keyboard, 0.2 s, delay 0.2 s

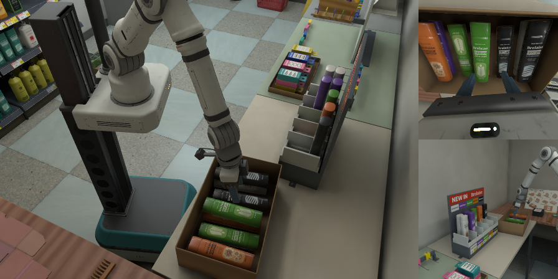R 78 792 577, 21 97 -10, 20 6 98, 60. Base. Camera 937, -1 71 71, 100 1 0

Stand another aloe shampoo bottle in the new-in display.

> a3 f8 s4 i1 e2 j1
